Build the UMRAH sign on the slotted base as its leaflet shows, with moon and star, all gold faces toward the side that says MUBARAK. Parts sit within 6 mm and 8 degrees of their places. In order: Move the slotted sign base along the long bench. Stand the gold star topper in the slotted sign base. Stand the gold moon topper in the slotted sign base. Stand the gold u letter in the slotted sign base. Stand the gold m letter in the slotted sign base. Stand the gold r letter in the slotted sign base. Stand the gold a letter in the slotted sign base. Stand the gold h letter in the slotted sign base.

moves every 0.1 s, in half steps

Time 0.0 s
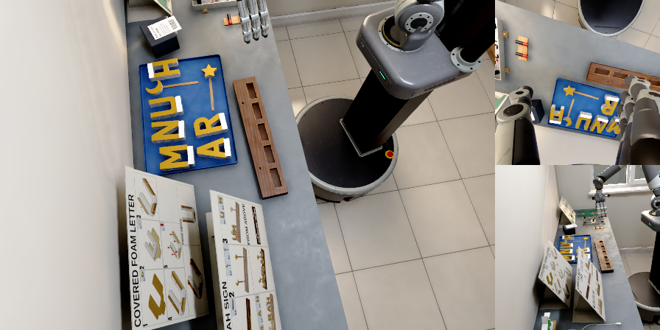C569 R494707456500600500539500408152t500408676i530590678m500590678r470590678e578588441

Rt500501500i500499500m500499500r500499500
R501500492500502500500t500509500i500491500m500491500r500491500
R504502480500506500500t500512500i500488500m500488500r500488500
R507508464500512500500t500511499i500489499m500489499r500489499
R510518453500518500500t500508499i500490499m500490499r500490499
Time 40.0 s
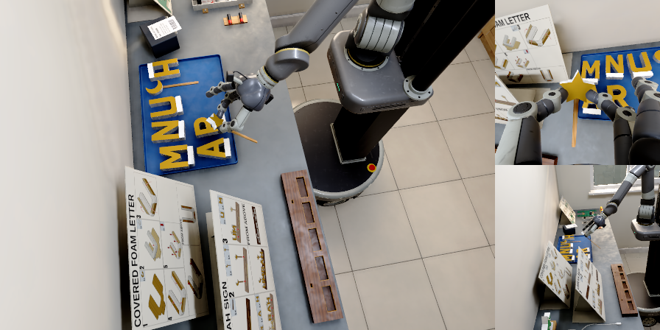C569 R478719366433567468481526595030t500471676i530600674m500525678r470600674e585601421

R521492436497498521500i500508496r500508496
R525492438497502521500
R529494437499506522500
R535494436499510522500m500494498
R543494435499514522500t500504499i500499500m500493498r500499500
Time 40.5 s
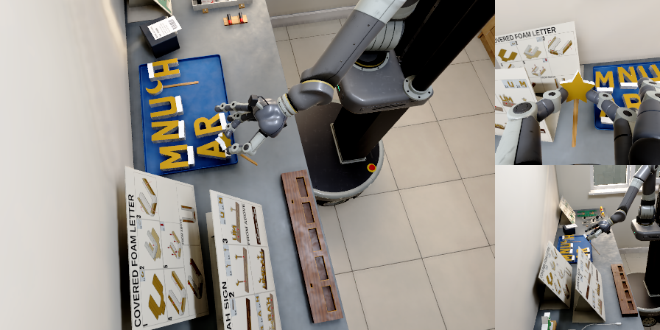C569 R486716346419550471480523595030t500471676i530608670m500525678r470608670e588603409

R547496436502516524500t500505499i500497501m500492498r500497502e531522422
R557500437504516526500t500506499i500495503m500491498r500495503e541530413
R565502437506518525500i500492504r500493504
R578502440508516525500i500492504e554542415
R589506444508514525500i500493503m500491497r500495502e547544424
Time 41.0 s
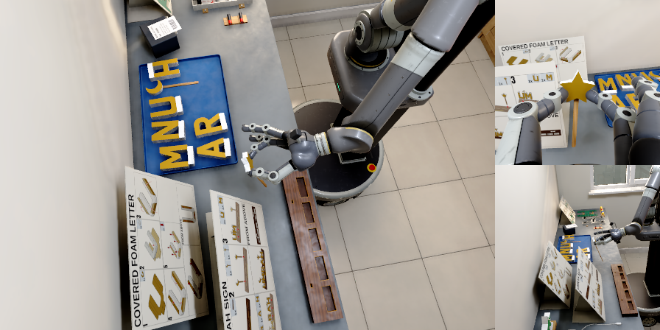C569 R504716330406531486490513599030t500472676i530599674m500525678r470600674e600611387

R594512453510510525500i500496502r500495502e534542434
R599516461512506523500e524540444
R594518469509500519500e523536452
R591522476509496517500t500506498i500498501r500498501e524534458
R580524484508494513500e519532465
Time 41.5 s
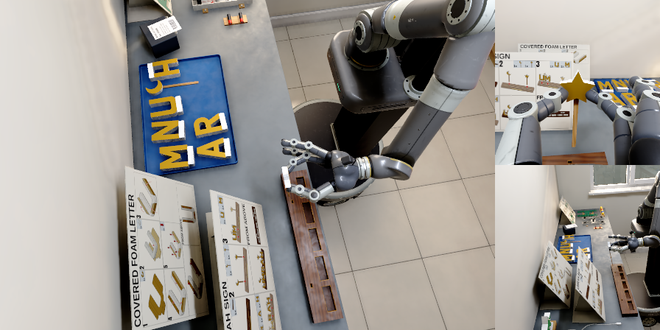C569 R531720321402514489489502599029t500472676i530595676m500524678r470596676e608621373

R569528489506494511500e518530469
R550530494503496508500
R534532495e514526474
R518528497t500505499m500493498e499518478
R502520498t500503499i500504498m500495499r500503499e489514481
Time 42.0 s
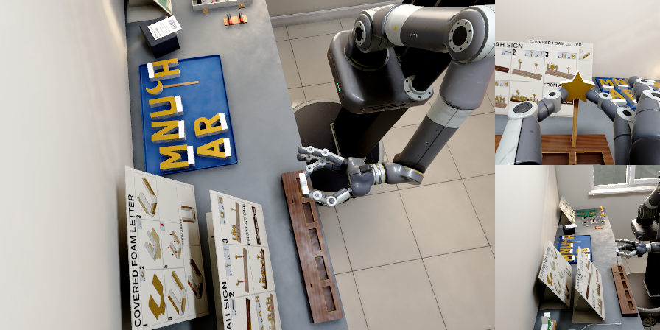C569 R541727319401510487487499599029t500472676i530595676m500524678r470595676e611628365

R496512499i500508496m500496499r500508496e490508489
Ri500511495r500510495
Rt500503499i500510495r500510495
Ri500507496r500507496
hold
